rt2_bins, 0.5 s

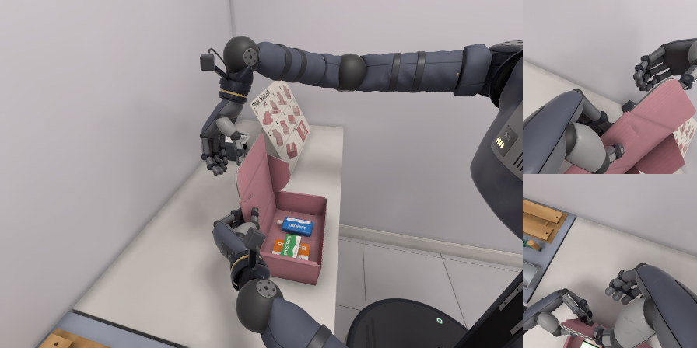R 621 43 257, -42 42 -81, 89 1 -45, 47, tips 15 16 124, 21 78 125, 4 78 125, -12 78 122, -28 81 109. L 579 72 159, -5 -99 -13, -100 5 0, 2, tips 16 -27 123, 22 -45 124, 4 -43 124, -12 -47 121, -27 -49 109. Base. Camera 413 461 543, 25 -79 -56, -96 -28 -4

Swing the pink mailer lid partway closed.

0 103 128 123 128 131 127 126 128 127 129 128 128 128 128 128 128 128 128 128 128 128 128 128 128 128 128 128 128 255 127 128 128 128 127 129 128 129 127 128 128 128 128 128 128 128 128 128
